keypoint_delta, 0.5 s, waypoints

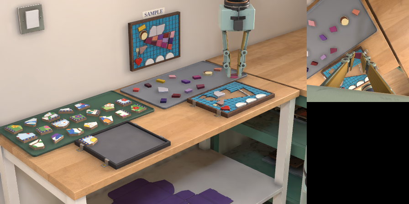R 286 650 1804, 0 100 2, 100 0 1, 26. Camera 723, -1 39 92, 100 2 0

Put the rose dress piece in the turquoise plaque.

R491510399506500479492500507
